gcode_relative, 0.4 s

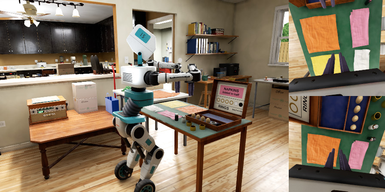R 499 -202 191, 0 0 -100, -100 4 0, 18. L 505 -12 191, 0 0 -100, -100 4 0, 18. Base. Camera -858 -1461 578, 54 82 -21, 83 -55 -2

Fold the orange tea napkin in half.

M100 (base) 17.9 0.0 0.1
